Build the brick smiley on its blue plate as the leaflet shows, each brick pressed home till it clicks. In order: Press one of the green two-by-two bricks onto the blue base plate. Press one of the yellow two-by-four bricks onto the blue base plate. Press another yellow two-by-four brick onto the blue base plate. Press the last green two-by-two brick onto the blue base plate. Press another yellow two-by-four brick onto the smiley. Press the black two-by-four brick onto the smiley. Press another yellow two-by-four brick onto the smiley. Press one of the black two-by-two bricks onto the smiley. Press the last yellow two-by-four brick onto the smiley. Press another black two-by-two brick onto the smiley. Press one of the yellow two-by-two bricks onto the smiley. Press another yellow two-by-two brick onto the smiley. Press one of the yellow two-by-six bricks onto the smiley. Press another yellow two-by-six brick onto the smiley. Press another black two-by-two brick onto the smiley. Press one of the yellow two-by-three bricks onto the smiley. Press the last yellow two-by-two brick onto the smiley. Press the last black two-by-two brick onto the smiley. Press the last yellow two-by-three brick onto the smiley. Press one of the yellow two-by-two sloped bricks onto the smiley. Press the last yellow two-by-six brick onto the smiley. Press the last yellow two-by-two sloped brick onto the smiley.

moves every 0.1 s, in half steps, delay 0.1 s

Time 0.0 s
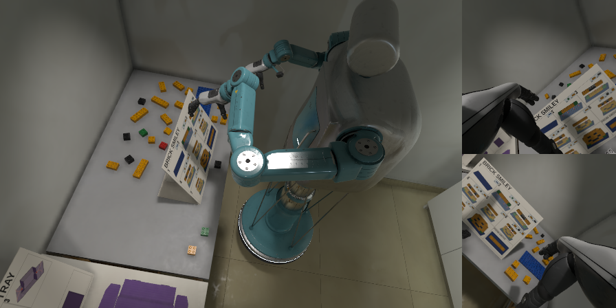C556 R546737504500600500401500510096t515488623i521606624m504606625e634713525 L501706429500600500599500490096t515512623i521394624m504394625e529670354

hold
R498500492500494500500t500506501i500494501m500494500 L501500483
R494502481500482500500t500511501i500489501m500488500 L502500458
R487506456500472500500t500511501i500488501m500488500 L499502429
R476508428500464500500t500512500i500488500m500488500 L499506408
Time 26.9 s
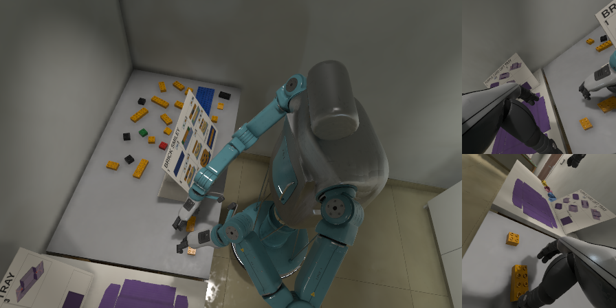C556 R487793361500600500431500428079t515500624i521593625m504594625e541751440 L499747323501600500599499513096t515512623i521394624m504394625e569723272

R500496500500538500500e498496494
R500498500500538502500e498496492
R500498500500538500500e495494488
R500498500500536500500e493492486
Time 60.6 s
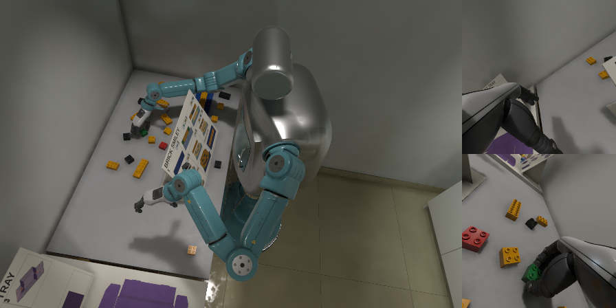C556 R422803476500600500430500428029t515523625i522566626m504567626e505747514 L461747356501600500599499513096t515512623i521394624m504394625e530723305

Rt502519495i499489497m500497498
hold
Rt501517496i500488497m500495498
R500486500t501516496
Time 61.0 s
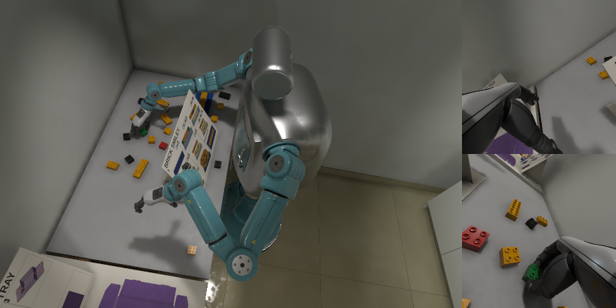C556 R422803476500600500430500428027t515525624i521566626m504567625e505747514 L461747356501600500599499513096t515512623i521394624m504394625e530723305

R498462500
R505452510500502500500
R520462525500506500500
R537478546500510500500
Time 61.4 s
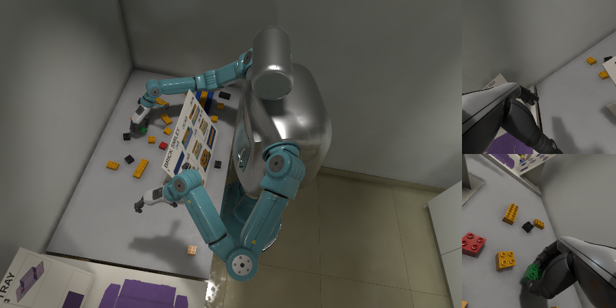C556 R422796477499600500430500429027t515525624i522566626m504567625e505746517 L461747356501600500599499513096t515512623i521394624m504394625e530723305

R550486565500514500500
R559490579500514498500
R563490582498514498500
R565492584498514500500e578484557
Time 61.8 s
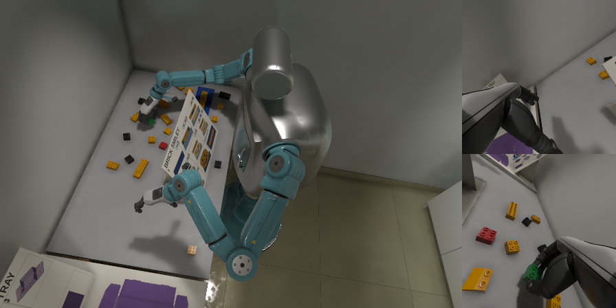C556 R432793489500600501424500435027t515525624i522566626m504567625e517746528 L461747356501600500599499513096t515512623i521394624m504394625e530723305

R565494584500516500500
R565494584500518500500
R567496582500520498500
R569496580500524498500
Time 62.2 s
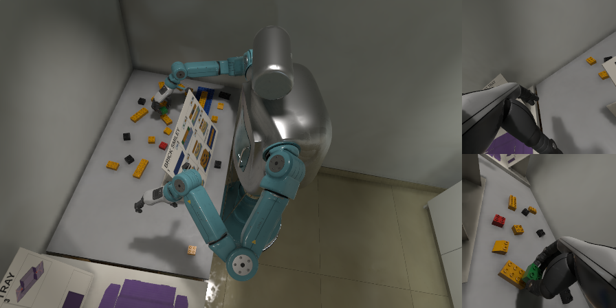C556 R445791507499600500417499445027t515525624i522566626m504567625e534741540 L461747356501600500599499513096t515512623i521394624m504394625e531723305

R569496580500528498500e588478523
R571498580502532500500
R575500578502534500500
R577500575500536500500
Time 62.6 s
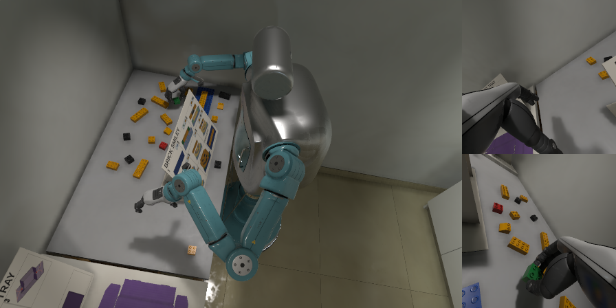C556 R460790524499600500407499462027t515525624i522566626m504567625e552736546 L461747356501600500599499513096t515512623i521394624m504394625e530723305

R579502573500536498500
R579504573500536498500
R578506571502534498500
R574508570502532500500
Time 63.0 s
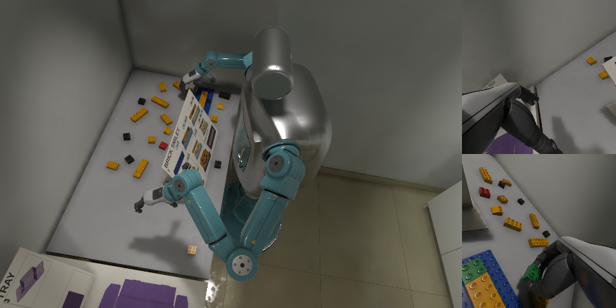C556 R476790540499600499401499488027t515525624i522566626m504567625e572734542 L461747356501600500599499513096t515512623i521394624m504394625e530723305

R570510566500528500500
R560514556500524498500
R545516543500520498500
R528514526502514500500
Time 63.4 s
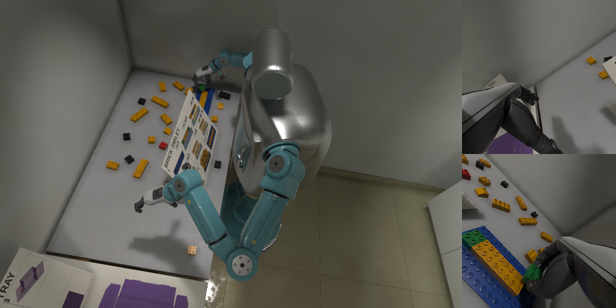C556 R491792554499600500400500509027t515525624i522566626m504567625e584732536 L461747356501600500599499513096t515512623i521394624m504394625e530723305

hold
R502502502
hold
hold
R500514498498502500500
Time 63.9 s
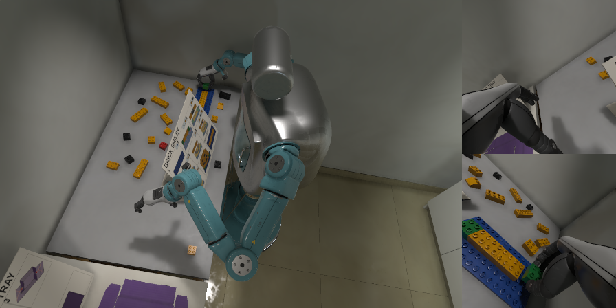C556 R495794557499600501401499515027t515525624i522566626m504567625e586732534 L461747356501600500599499513096t515512623i521394624m504394625e530723305

R500528498498504502500
R500530498
R500520498
R500512498
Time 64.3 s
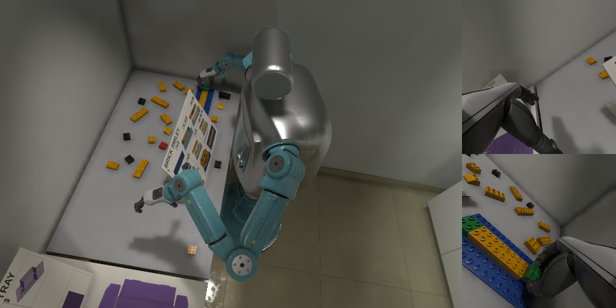C556 R495798557499600500401499517027t515525624i522566626m504567625e585734532 L461747356501600500599499513096t515512623i521394624m504394625e530723305

R500506498
hold
hold
hold
